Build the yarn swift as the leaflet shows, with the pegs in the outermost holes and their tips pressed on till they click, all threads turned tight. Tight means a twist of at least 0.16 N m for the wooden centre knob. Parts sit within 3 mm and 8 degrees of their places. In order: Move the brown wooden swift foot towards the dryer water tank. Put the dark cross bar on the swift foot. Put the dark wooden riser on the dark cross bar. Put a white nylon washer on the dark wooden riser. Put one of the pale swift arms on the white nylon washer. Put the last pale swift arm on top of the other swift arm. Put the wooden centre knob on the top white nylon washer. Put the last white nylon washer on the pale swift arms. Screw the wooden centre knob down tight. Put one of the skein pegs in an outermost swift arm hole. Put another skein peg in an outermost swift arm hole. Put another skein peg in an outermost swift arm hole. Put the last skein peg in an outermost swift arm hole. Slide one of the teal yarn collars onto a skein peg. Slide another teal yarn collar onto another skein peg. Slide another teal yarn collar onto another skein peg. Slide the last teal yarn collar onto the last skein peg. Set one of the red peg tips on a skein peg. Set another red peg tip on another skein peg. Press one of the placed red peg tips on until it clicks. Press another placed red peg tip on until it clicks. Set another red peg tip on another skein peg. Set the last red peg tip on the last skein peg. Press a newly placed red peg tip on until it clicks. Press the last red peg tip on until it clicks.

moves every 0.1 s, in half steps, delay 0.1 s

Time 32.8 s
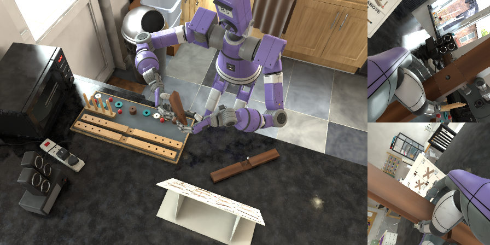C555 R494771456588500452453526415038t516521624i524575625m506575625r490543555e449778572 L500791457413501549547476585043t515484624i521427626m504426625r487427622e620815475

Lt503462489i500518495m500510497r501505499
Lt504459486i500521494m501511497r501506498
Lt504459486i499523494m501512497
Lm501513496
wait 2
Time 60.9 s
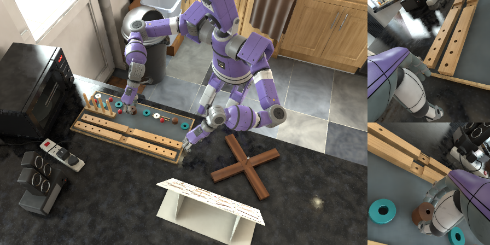C555 R434826497500600500451500413033t515523624i524571625m506571625r490541558e440775594 L514820440499600503589499546065t515493624i521412626m504414626r488419621e608789459

Lt500513498i502490498m502485499r502527456
Li501494499r502509470
hold
Lr500501493
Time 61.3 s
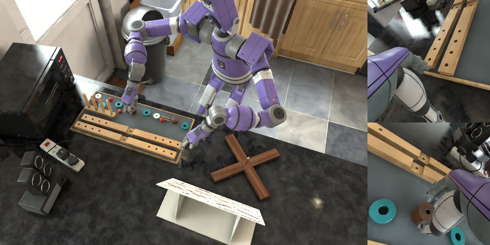C555 R434826497500600500451500413033t515523624i524571625m506571625r490542556e440775594 L514820440499600503589499546096t515512623i524395624m507394625r490460572e608789459

Lr500500495
Rt501510498m500494498r500501499
Ri499495499 Lt500494501i500504501m500501500
R500488503 L491496509500498500500t500488501i500510501m500507500
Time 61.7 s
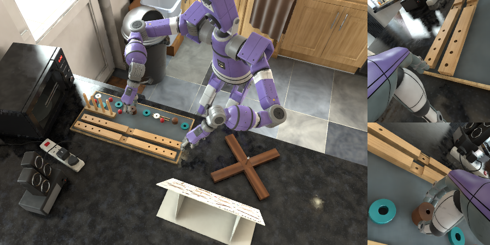C555 R434826497500600500451500413033t515523624i524571625m506571625r490543556e440775594 L514820440499600503589499546096t515512623i524395624m507394625r490460566e608789459

R499472506 L480492520500494500500t500484501i500514501m500512500
R500446510500502500500 L464486539500486500500t500486500i500512500m500512500
R502426516e496464515 L448482555499482498500t500487500i500511500m500512500
R500410517 L438478564499480498500t500486500i500511500m500512500
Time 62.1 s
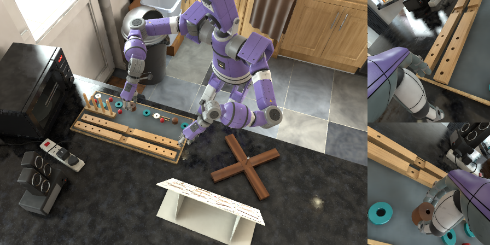C555 R434820498500600501451500413033t515523624i524571625m506571625r490543555e440773595 L510818444499600503586499551075t515496624i524409626m507405625r490460566e604791459

R500404520 L433476568497478500500t500492500i500511500m500512500
R500406520500502500500 L433480571497476500500t500495500i500510500m500512500
R501410519 L431484572499476498500t500497500i500505500m500505500
R501430514 L433498571499476498500i500503500m500505500
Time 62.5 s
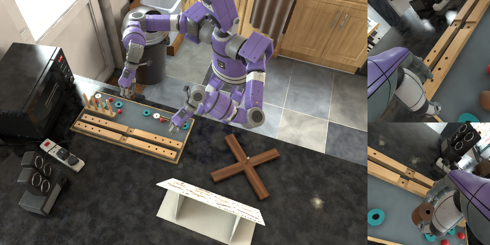C555 R434797503500600500450500413033t515523624i524571625m506571625r490543555e439765598 L494813461499600502575499567047t515485624i524423626m507421625r490460566e584793459

R500454510 L433512568498478501500t500499500i500502500m500502500e407506528
R501474504 L432524569498478501500t500490499i500506499m500506499r500499498e408508537
L435528567499478498500t500501500i500501500m500501500r500499500e411508544
L436530568499478498500t500501500i500499500r500500501e416492544
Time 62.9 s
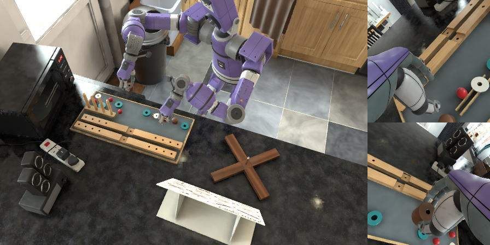C555 R434788505500600500450500413033t515523624i524571625m506571625r490543555e439761598 L479816476500600501562499579037t515479624i524427625m507425625r490459565e562794465

L440528563497480500500e426470534
L454520548498484501500t500501500e445464523
L469514532500490500500i500499500e460470516
L486506515500496500500e481484508
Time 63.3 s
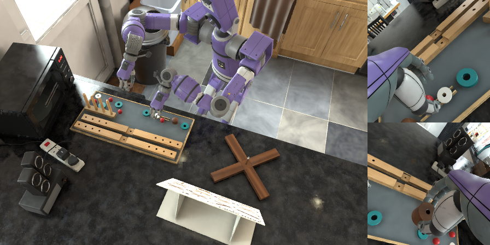C555 R434788505500600500450500414033t515523624i524571625m506571625r490543555e439761598 L467821488500600500550500587042t515482624i524425625m507424625r490460566e545790473

L496502505e494494502
L500502503501500502500
L500500500
hold
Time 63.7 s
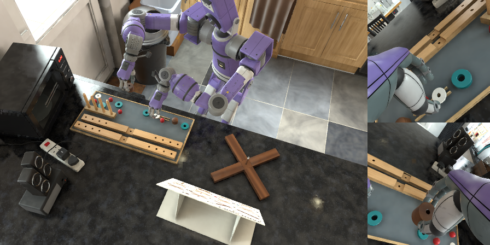C555 R434788505500600500450500413033t515523624i524571625m506571625r490543555e439761598 L466822489500600500549500587042t515482624i524425625m507424625r490460566e543788474

hold
L500520500
L500540500
L500542500
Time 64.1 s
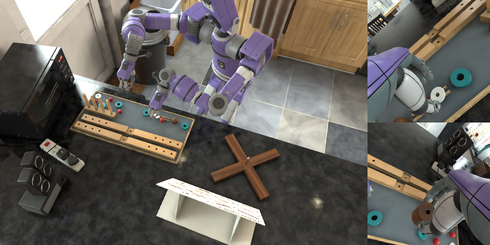C555 R434788505500600500450500413033t515523624i524571625m506571625r490543555e439761598 L466825489500600500549500587042t515482624i524425625m507424625r490460566e543788474

L499532498
L500518500
hold
hold
